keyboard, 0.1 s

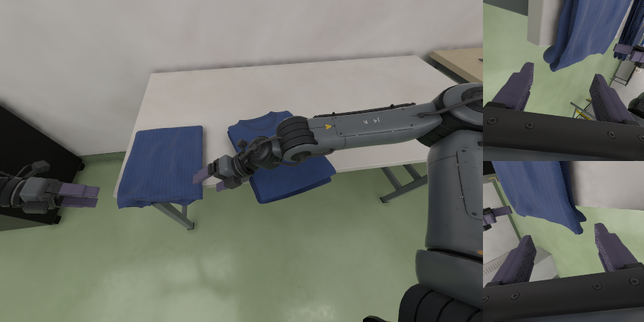R -100 454 211, -76 65 -7, 65 76 6, 79. L -441 459 167, 78 61 13, 61 -79 9, 76. Base. Head -23 57. Camera 1316, 0 84 54, 100 0 0

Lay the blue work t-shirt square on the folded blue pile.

R> a3 f4 s1 z4 L> d2 f4 q1 l1
